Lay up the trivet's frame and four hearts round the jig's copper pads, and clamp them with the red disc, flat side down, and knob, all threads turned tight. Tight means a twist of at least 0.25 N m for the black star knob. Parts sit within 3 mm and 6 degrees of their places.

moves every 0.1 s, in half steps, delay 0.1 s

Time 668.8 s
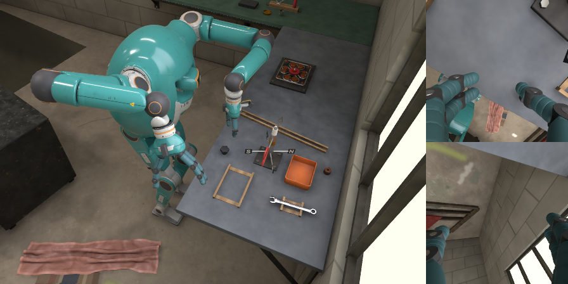C549 R479698386524585452595470494126t500425646i512574647m488574647e391644427 L523749487503600496514496401049t500534645i512468647m488468647e557688559

L459510444
L470508461500500500500
L484504481500500500500
L496500494
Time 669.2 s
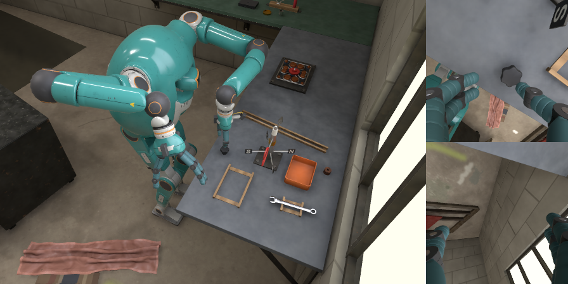C549 R478698386524585453595470494126t500425646i512574647m488574647e391644427 L514751476501600500514500401049t500534645i512468647m488468647e548690542

hold
L500500500
L500500500500498500500
L501504496500492500500
L503508493500484500500
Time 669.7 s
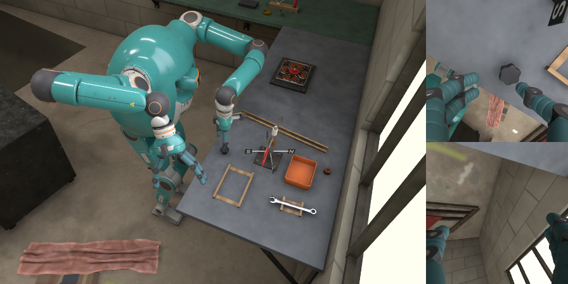C549 R479698386524585453595470495126t500425646i512574647m488574647e391644427 L514750476500600500515500401049t500534645i512468647m488468647e548690542

L504512489500476500500
L506514485500470500500
L506514485500466500500
L506514485498468499500
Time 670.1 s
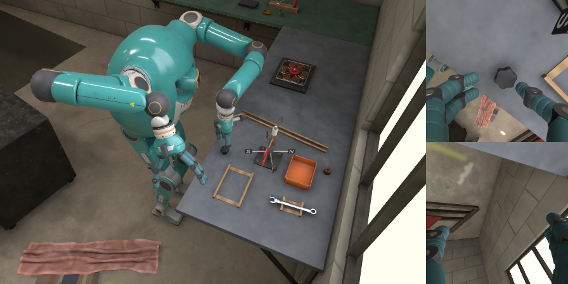C549 R479698386524585453595470495126t500425646i512574647m488574647e391644427 L515753473500600500531500405049t500534645i512468647m488468647e547691540

L507516488498474499500
L503520493500482500500
L501526496500490500500
L501528498
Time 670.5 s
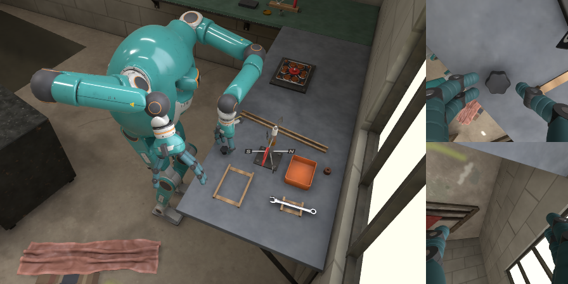C549 R479698386524585452595470495126t500425646i512574647m488574647e391644427 L516756471500600500549500413049t500534645i512468647m488468647e546693539

L500520500
hold
L500500500
hold
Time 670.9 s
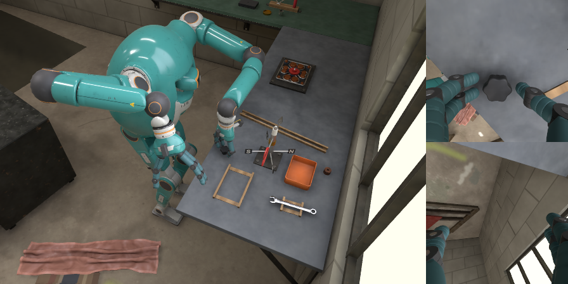C549 R479698386524585453595470495126t500425646i512574647m488574647e391644427 L516760470500600500550500413049t500534645i512468647m488468647e546696539

Lt500496500i500504500m500504500
Lt500495500i500505500m500505500
Li500505500m500505500
Lt500495500i500505500m500505500
Lt500495500i500505500m500505500
